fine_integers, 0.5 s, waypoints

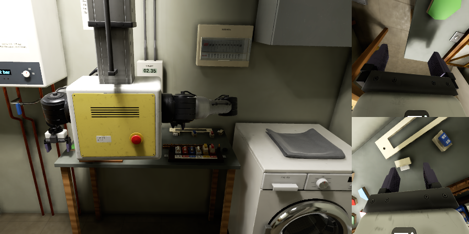R 560 -263 81, 44 -20 -87, -41 -91 1, 56. L 327 394 55, 0 0 -100, 0 -100 0, 94. Base. Camera -829 -147 698, 93 -7 -37, -6 -100 2
55975,-26348,8136,28718,-6140,7469,5576,32663,39428,5466,-31410,13,6,9400,0,0,0

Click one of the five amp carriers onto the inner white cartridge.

58013,-25024,4541,29002,-4475,8257,5576,32664,39444,5468,-31410,12,3,9400,3,-1,1
